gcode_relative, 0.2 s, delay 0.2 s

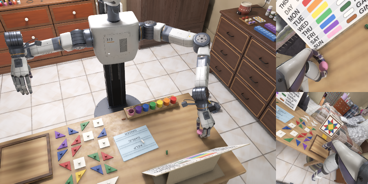R 355 -493 278, 0 0 -100, 100 0 0, 96, tips 15 -12 123, 21 106 124, 4 106 125, -13 107 122, -28 104 102. L 695 335 24, 0 0 -100, -100 -7 0, 29, tips 15 -24 124, 24 -69 125, 6 -69 125, -10 -40 61, -21 -40 55. Base. Camera 1266 -197 1025, -68 20 -71, 27 96 1

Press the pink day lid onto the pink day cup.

T2 G91 G1 X-23.2 Y-31.5 Z13.8 A0.0 B0.0 C0.0 S14.5
T2 M100 (ring) 0.1 -1.0 -1.7
T2 M100 (little) 0.0 -0.3 -1.3
